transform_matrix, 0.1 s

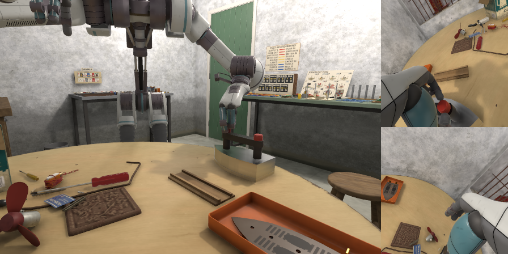R 613 -212 422, 0 0 -100, 100 0 0, 119, tips 21 -14 152, 30 130 154, 6 130 155. L 545 262 114, -2 0 -100, -81 59 1, 18, tips 24 -31 133, 25 -85 135, 9 -55 88. Base. Camera 1235 -54 291, -95 25 -21, 25 97 0
right matrix: -0.001 1.000 -0.002 0.613 1.000 0.001 -0.001 -0.212 -0.001 -0.002 -1.000 0.422; gripper: 0.119; thumb: 0.021 -0.014 0.152; index: 0.030 0.130 0.154; middle: 0.006 0.130 0.155
left matrix: -0.591 -0.806 -0.016 0.545 -0.806 0.591 0.003 0.262 0.008 0.015 -1.000 0.114; gripper: 0.018; thumb: 0.024 -0.031 0.133; index: 0.025 -0.085 0.135; middle: 0.009 -0.055 0.088
base: 0.000 0.000 0.000

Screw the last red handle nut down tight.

right matrix: -0.001 1.000 -0.001 0.612 1.000 0.001 -0.002 -0.212 -0.002 -0.001 -1.000 0.422
left matrix: -0.215 -0.977 -0.006 0.543 -0.977 0.215 0.004 0.262 -0.002 0.007 -1.000 0.114; middle: 0.009 -0.054 0.092
